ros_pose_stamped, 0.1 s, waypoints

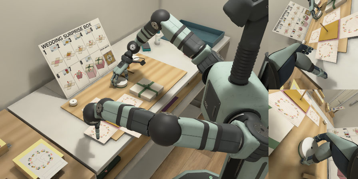R 470 -430 27, 1 -1 -100, 82 58 0, 69, tips 12 -2 105, 20 80 106, 5 79 105, -9 34 55. L 577 -29 92, 0 0 -100, -25 97 0, 81, tips 13 10 103, 18 -89 104, 3 -89 105, -11 -90 102. Base. Camera 468 718 880, -5 -78 -62, -100 6 1
right_pose: {position: {x: 0.4696, y: -0.4305, z: 0.0266}, orientation: {x: 0.459, y: 0.889, z: -0.001, w: 0.006}}
right_gripper: {position: 0.0689}
right_thumb: {thumb_x: 0.0124, thumb_y: -0.0021, thumb_z: 0.1045}
right_index: {index_x: 0.0202, index_y: 0.0801, index_z: 0.1057}
right_middle: {middle_x: 0.0049, middle_y: 0.0786, middle_z: 0.1054}
right_ring: {ring_x: -0.0086, ring_y: 0.0337, ring_z: 0.0553}
left_pose: {position: {x: 0.5768, y: -0.0285, z: 0.0920}, orientation: {x: -0.126, y: 0.992, z: 0.001, w: 0.002}}
left_gripper: {position: 0.0806}
left_thumb: {thumb_x: 0.0126, thumb_y: 0.0103, thumb_z: 0.1033}
left_index: {index_x: 0.0177, index_y: -0.0890, index_z: 0.1043}
left_middle: {middle_x: 0.0034, middle_y: -0.0895, middle_z: 0.1053}
left_ring: {ring_x: -0.0106, ring_y: -0.0901, ring_z: 0.1021}
base: {forward: 0.0000, left: 0.0000, turn_left: 0.000}

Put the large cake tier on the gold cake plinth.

right_pose: {position: {x: 0.4691, y: -0.4306, z: 0.0275}, orientation: {x: 0.459, y: 0.889, z: -0.001, w: 0.006}}
right_gripper: {position: 0.0524}
right_thumb: {thumb_x: 0.0129, thumb_y: 0.0057, thumb_z: 0.1055}
right_index: {index_x: 0.0197, index_y: 0.0779, index_z: 0.1056}
right_middle: {middle_x: 0.0049, middle_y: 0.0798, middle_z: 0.1057}
right_ring: {ring_x: -0.0086, ring_y: 0.0337, ring_z: 0.0523}
left_pose: {position: {x: 0.5770, y: -0.0286, z: 0.0915}, orientation: {x: -0.133, y: 0.991, z: -0.001, w: 0.002}}
